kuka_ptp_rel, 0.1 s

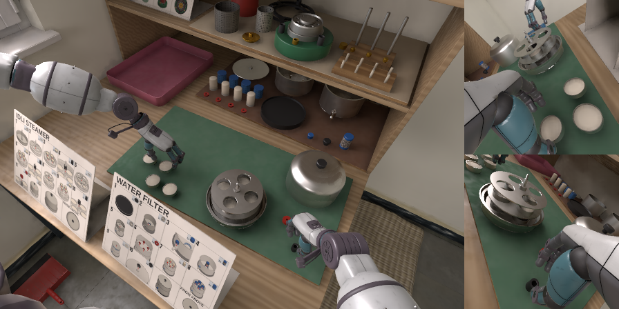R joints 78 71 -79 111 77 -37 -8, 620 -299 73, -1 1 -100, 69 72 0, 38, tips 21 29 153, 34 87 154, 9 87 155. L joints 116 64 -124 107 113 -29 -50, 610 268 75, 2 0 -100, -32 95 0, 69, tips 22 -14 153, 34 -103 155, 9 -103 155. Torso joints 484. Base. Camera 201 -303 926, 53 34 -77, 58 -82 3

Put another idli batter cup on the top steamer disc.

R: PTP_REL {A1 0.02, A2 -0.03, A3 0.00, A4 0.00, A5 -0.05, A6 -0.04, A7 0.06}
R: GRIP(38.6)
L: PTP_REL {A1 -1.17, A2 -0.29, A3 0.28, A4 -0.56, A5 0.16, A6 0.40, A7 -0.56}
L: GRIP(60.1)
L: SET_thumb({thumb_x 0.4, thumb_y -1.4, thumb_z 0.0})
L: SET_index({index_x 0.0, index_y 2.0, index_z 0.0})
L: SET_middle({middle_x 0.0, middle_y 1.4, middle_z 0.0})
